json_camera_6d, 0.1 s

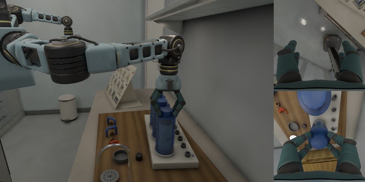R 105 69 617, 0 95 31, 100 1 -5, 39, tips 18 -28 131, 19 28 131, -19 28 131, -19 -27 131. L -466 -258 1243, 0 95 31, 67 23 -70, 112, tips 19 66 131, 19 -66 131, -19 -66 131, -19 66 131. Base. Camera 470, 0 -95 -32
{"right": {"position": [0.105, 0.069, 0.617], "rotation": [0.050, -0.313, 0.948, 0.999, 0.011, -0.049], "gripper": 0.039, "thumb": [0.018, -0.028, 0.131], "index": [0.019, 0.028, 0.131], "middle": [-0.019, 0.028, 0.131], "ring": [-0.019, -0.027, 0.131]}, "left": {"position": [-0.466, -0.258, 1.243], "rotation": [0.742, -0.213, 0.636, 0.671, 0.232, -0.705], "gripper": 0.112, "thumb": [0.019, 0.066, 0.131], "index": [0.019, -0.066, 0.131], "middle": [-0.019, -0.066, 0.131], "ring": [-0.019, 0.066, 0.131]}, "base": [0.000, 0.000, 0.000]}

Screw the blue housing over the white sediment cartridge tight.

{"right": {"position": [0.104, 0.069, 0.616], "rotation": [-0.576, -0.254, 0.777, 0.818, -0.184, 0.546], "gripper": 0.039, "thumb": [0.018, -0.027, 0.130], "index": [0.019, 0.027, 0.131], "middle": [-0.019, 0.028, 0.131], "ring": [-0.019, -0.027, 0.131]}, "left": {"position": [-0.466, -0.258, 1.243], "rotation": [0.742, -0.212, 0.636, 0.671, 0.232, -0.704], "gripper": 0.112, "thumb": [0.019, 0.066, 0.131], "index": [0.019, -0.066, 0.131], "middle": [-0.019, -0.066, 0.131], "ring": [-0.019, 0.066, 0.131]}, "base": [0.000, 0.000, 0.000]}
